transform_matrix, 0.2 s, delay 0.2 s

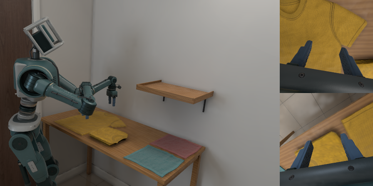R 334 -21 181, 0 0 -100, -31 95 0, 61. L 573 300 166, 5 2 -100, 31 -95 -1, 61. Base. Camera 236 -1571 754, 29 93 -24, 96 -27 8
right matrix: -0.949 -0.314 -0.004 0.334 -0.314 0.949 0.001 -0.021 0.004 0.002 -1.000 0.181; gripper: 0.061
left matrix: 0.949 0.311 0.046 0.573 0.310 -0.950 0.023 0.300 0.051 -0.008 -0.999 0.166; gripper: 0.061
base: 0.000 0.000 0.000

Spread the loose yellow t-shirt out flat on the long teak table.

right matrix: -0.882 -0.471 -0.011 0.307 -0.471 0.882 0.005 0.052 0.007 0.010 -1.000 0.186
left matrix: 0.882 0.467 0.068 0.605 0.465 -0.884 0.045 0.338 0.081 -0.008 -0.997 0.179
